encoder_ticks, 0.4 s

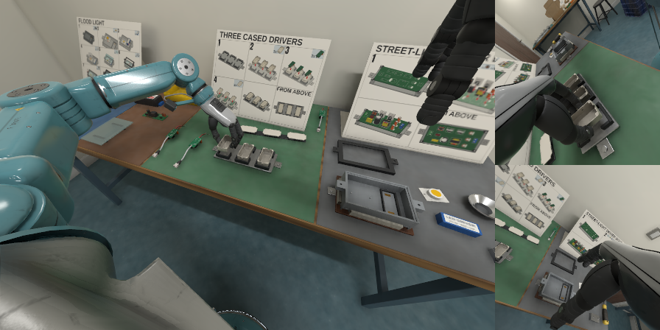R joints 150 16 -84 100 -81 96 -96, 455 -12 333, 0 0 -100, 100 0 0, 96, tips 15 -12 123, 21 106 124, 4 106 125. L joints 92 71 -75 91 119 -71 -62, 522 339 47, 1 -3 -100, -23 97 -3, 31, tips 16 -21 124, 21 -67 126, 4 -68 126. Torso joints 160. Base. Camera 202 44 410, 56 37 -74, 56 -83 0
3758,2236,1088,3185,1121,3144,959,96,15,-12,123,21,106,124,4,106,125,3090,2855,1195,3086,3404,1235,1339,31,16,-21,124,21,-67,126,4,-68,126,160,0,0,2048

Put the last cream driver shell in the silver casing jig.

3758,2236,1087,3185,1121,3144,959,96,15,-12,123,21,106,124,4,106,125,3072,2853,1194,3084,3406,1251,1322,16,17,-28,123,21,-63,125,4,-65,125,160,0,0,2048
